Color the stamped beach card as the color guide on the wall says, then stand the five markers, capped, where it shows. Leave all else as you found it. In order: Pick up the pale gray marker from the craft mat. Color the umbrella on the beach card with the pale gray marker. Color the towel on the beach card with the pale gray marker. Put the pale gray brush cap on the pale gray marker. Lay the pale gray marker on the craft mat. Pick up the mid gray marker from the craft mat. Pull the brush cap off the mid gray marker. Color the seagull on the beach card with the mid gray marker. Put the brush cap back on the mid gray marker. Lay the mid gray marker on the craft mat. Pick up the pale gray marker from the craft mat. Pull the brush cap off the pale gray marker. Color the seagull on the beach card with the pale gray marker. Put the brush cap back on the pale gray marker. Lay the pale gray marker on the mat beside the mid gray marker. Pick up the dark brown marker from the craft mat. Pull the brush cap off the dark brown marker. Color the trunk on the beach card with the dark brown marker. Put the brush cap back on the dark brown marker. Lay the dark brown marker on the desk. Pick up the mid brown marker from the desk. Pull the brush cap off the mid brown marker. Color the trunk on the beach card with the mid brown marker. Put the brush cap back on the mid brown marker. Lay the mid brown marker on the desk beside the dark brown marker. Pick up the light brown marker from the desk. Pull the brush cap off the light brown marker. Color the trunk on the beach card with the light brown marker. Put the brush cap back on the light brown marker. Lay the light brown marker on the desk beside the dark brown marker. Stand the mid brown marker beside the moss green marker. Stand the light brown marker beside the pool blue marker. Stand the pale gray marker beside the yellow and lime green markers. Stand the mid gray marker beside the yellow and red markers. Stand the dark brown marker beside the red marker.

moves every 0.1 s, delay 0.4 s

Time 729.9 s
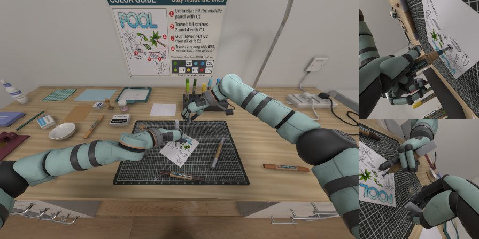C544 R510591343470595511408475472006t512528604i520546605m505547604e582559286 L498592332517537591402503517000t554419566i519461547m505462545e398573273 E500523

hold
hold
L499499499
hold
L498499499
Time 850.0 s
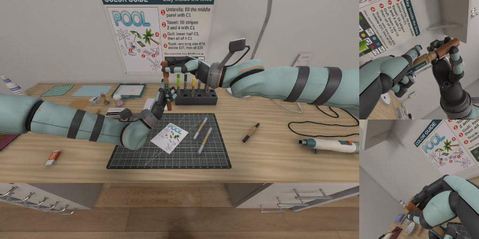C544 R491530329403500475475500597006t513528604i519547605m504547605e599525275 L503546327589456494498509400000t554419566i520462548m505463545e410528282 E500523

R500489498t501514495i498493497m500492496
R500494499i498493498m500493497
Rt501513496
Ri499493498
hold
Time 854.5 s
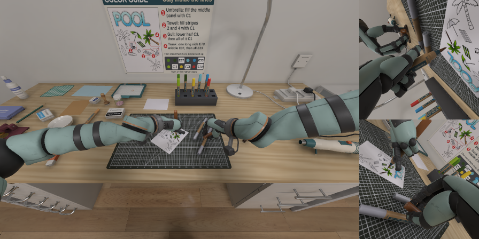C544 R527595325483597516447477582007t513527604i520547605m506547605e596510270 L498590342516542589402496520000t554419566i519462548m505463545e401559279 E500523

Rt503513496i499494497
hold
R500498500
hold
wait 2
L501501500
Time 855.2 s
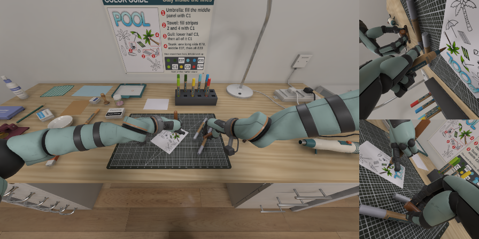C544 R527595325483597516447477582007t514527604i520547605m506547605e596510270 L498590342516542590402496520000t554419566i519462548m505463545e401559279 E500523

L502503500
L502504499
L501503499
L501501499
Rt500513496 L500500499
L500500498
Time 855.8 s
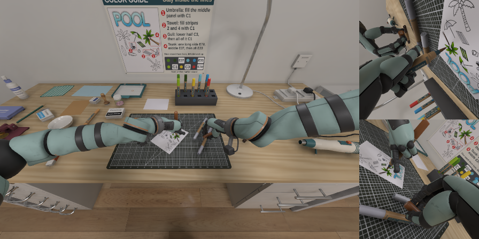C544 R527595326483597516447477582007t514527604i521547605m506547605e596510270 L498591342516541590402496520000t554419566i519462548m505463545e402560279 E500523

L501499497
L501499496
hold
L501499497
L501499496i500498498m500497499
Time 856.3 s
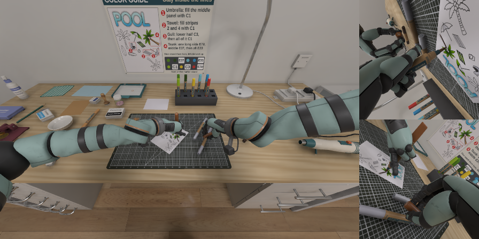C544 R527595326483597516447477582007t514527604i521547605m506547605e596510270 L499592342516541590402496520000t554419566i519462548m505463545e402561279 E500523

L501499496
L501499497i500497498
L501499497
L501499497i500496498m500495498
L501499497
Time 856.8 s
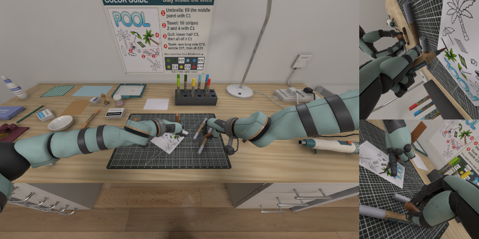C544 R527595326483597516447477582007t514527604i520547605m506547605e596510270 L499592341516542589402496520000t554419566i519462548m505463545e402562279 E500523

L501499497
L501499497
L501499497
L501498496
L501498496
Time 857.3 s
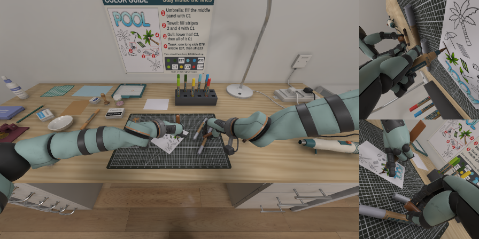C544 R527595326483597516447477582007t514527604i520547605m506547605e596510270 L500592339516542589402496520000t554419566i519462547m505463545e402563279 E500523

L501499497
L502499497i500497499m500496499
Li500498499m500497499
L500498499
L500496499i500497499
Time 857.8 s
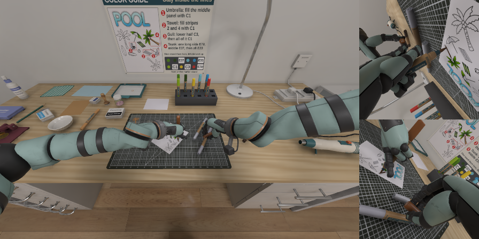C544 R527595326483597516447477582007t514527604i520547605m506547605e596510270 L500592338516542589402496520000t555419566i519462547m505463544e402563279 E500523

L500494499
L500493499
L500493499
L500495499
hold
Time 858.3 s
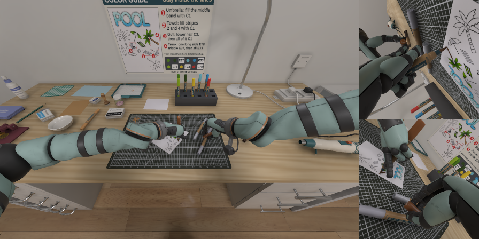C544 R527595326483597516447477582007t514527604i520547605m506547605e596510270 L500592338516542589402496520000t555419566i519462547m505464545e402563279 E500523

R500499499
hold
hold
L500500499
L500503499
L500503499
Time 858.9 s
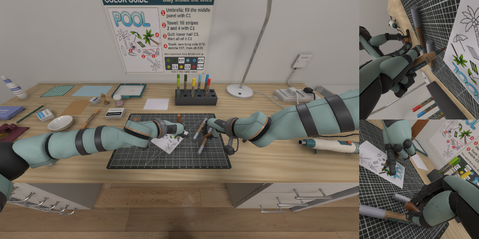C544 R527595326483597516447477582007t514527604i520547605m506547605e596510270 L500590338516542589402496520000t555419566i519462548m505464545e402562279 E500523

L500502499
L501501498
L500501499
hold
L499499501
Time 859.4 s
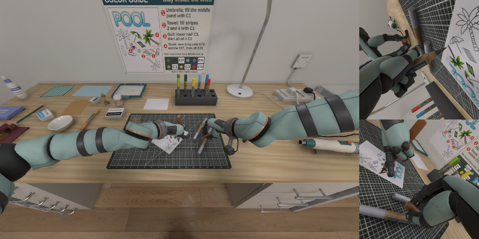C544 R528595326483597516447477582007t514527604i520547605m506547605e596510270 L500592338516541590402496520000t555419566i519462548m505464545e402563279 E500523

Ri499495498 L498499502
hold
L499499501i500498499m500497499
L499499502
L499499502i500497499
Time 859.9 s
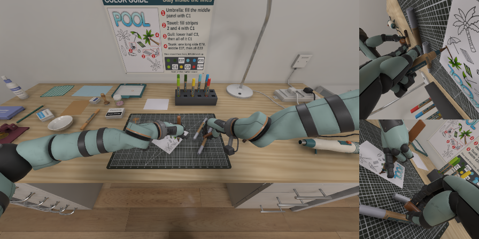C544 R527595326483597516447477582007t514527604i521547605m506547605e596510270 L500592338516542589402496520000t555419566i519462548m505464545e402563279 E500523

L499498501
L499498502i500496498m500495499
L499499502
Li500497498m500496499
L499498499i500498499m500498499
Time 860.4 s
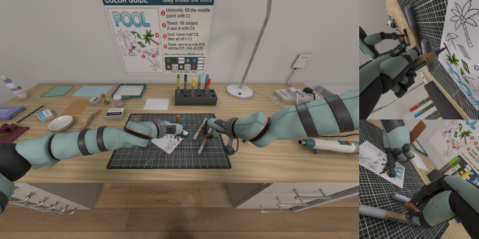C544 R527595326483597516447477582007t514527604i521547605m506547605e596511270 L500592339516542589402496520000t555419566i519462548m505464545e402563279 E500523

L499496500m500497499
L500494500m500498499
L500493499m500496498
L500493498
L500495498
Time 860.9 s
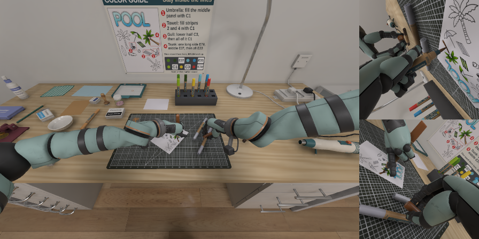C544 R527595326483597516447477582007t514527604i521547605m506547605e596510270 L499592340516542589402496520000t555419566i519462548m505464545e402562279 E500523

L500497499
hold
hold
R501494500501500502500 L500493499
R502488501501501506500 L500487499501500501500
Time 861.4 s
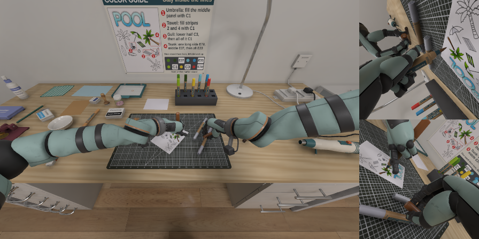C544 R527595326483597517447477582007t514527604i521547605m506547605e596510270 L499590340516542590402496520000t555419566i519462548m505464545e402561279 E500523

R503480502500502511500 L502479499505500504500
R503472503500502516500 L505473499509499507500
R502462505500502522500 L507471499516499512500
R501455507499502526500 L509471500521499516500
R497449507496501529500 L509471501523499518500
R492447507494499530500 L508471500524499518500
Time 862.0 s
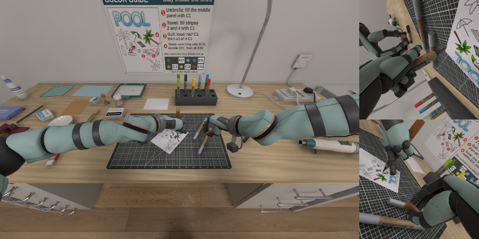C544 R528591326475595517451472582007t514527604i521547605m506547605e601512267 L500585340515539591402492520000t555419566i519462548m505464545e402557280 E500523

R485447506491497529500 L507473499525499519500e516487508
R479448504488495528500 L506475500525499519500e516487507
R473449503485494527500 L505477500524498519500
R468451502482494525500 L505478498524498519500
R464454500480494523500 L503480498524499519500
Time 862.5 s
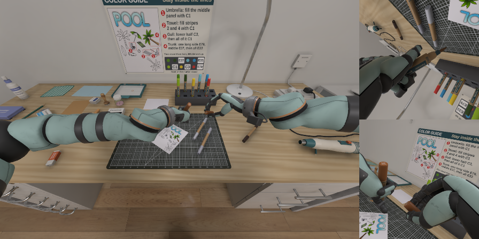C544 R525566330433573513470457585007t514527604i521547605m506547605e615523259 L504569341507505600409459508000t555419566i519462548m505464545e409550284 E500523

R462456499479495522500 L502482498524499519500
R461460498478495519500 L502483497524499520500
R463465497479496517500 L501484497524499520500
R469477497483498513500 L500485497524499519500e504491500
R478491498487498509500 L499488496523498519500e503490500
